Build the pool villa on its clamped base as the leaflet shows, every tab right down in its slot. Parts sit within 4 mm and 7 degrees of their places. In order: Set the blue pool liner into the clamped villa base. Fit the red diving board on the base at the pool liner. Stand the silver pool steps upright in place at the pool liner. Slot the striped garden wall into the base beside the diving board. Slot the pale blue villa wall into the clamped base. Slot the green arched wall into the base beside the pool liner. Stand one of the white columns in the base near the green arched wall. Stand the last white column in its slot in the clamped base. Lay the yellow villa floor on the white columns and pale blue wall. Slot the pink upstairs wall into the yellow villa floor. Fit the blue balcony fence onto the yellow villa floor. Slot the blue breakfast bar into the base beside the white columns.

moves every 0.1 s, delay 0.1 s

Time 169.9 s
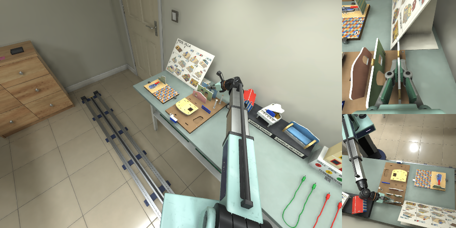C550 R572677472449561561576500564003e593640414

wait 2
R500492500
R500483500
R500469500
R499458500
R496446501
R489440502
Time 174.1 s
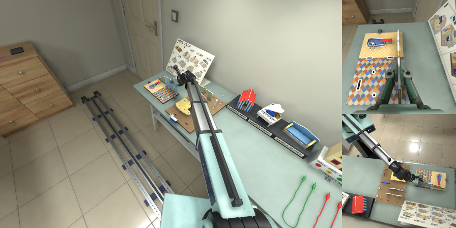C550 R497675486449561561576500565003e528638427

R500507500
R500507500
hold
hold
R500502500500500500518
hold
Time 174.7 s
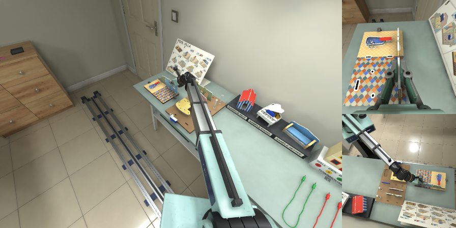C550 R497677487449561561576500564003e528640427

hold
hold
hold
hold
hold
hold
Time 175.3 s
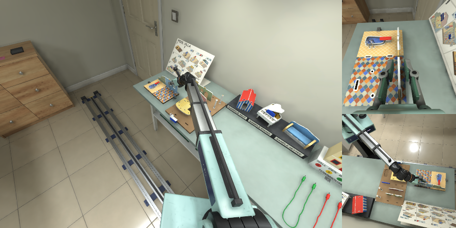C550 R497678487449561561576500564024e528641427

hold
R504489496
R508478492
R513470487
R519469485
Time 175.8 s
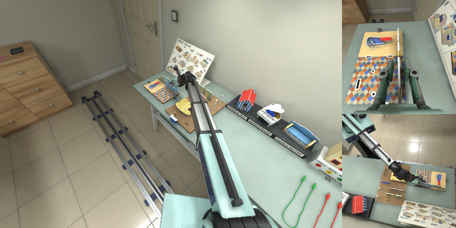C550 R498675485449561561576500564024e528638426

R532475483
R545481481
R557489478
R563492477501500501500
R566495476
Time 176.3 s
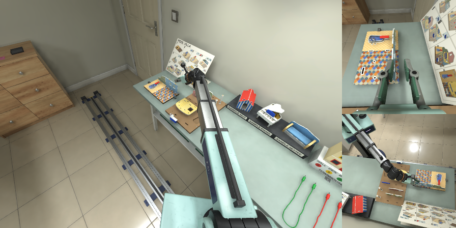C550 R511666478449561561576500564024e541630419

R568497476502500501500
R568498476502500501500
R568500475502500502500
R568501475
R567503476
